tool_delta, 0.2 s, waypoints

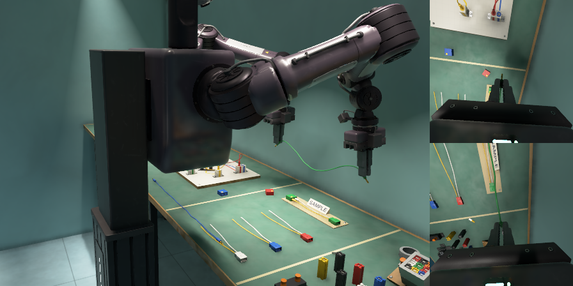R 426 334 989, 9 99 -5, 90 -7 44, 7. L 240 333 1339, 2 100 10, 85 -6 53, 7. Base. Camera 526, 0 25 97, 100 -2 0

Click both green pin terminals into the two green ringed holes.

R494482488502519506493 L490478487502474490493 B500500500
